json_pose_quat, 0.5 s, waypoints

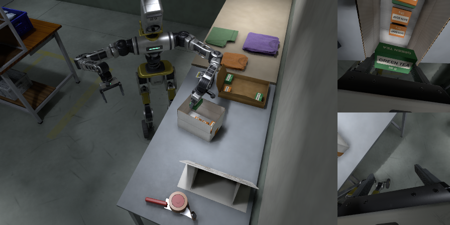R 407 -321 307, 32 11 -94, 34 -94 0, 110. L 503 202 233, -17 -17 -97, 68 -73 0, 87. Base. Camera 1503 -121 1411, -63 9 -77, 19 98 -4
{"right": {"position": [0.407, -0.321, 0.307], "rotation": [0.029, -0.970, -0.169, -0.170], "gripper": 0.110}, "left": {"position": [0.503, 0.202, 0.233], "rotation": [0.047, 0.923, 0.365, -0.113], "gripper": 0.087}, "base": [0.000, 0.000, 0.000]}

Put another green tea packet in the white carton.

{"right": {"rotation": [0.032, -0.971, -0.167, -0.167]}, "left": {"position": [0.512, 0.206, 0.117], "rotation": [0.046, 0.925, 0.361, -0.113], "gripper": 0.078}}
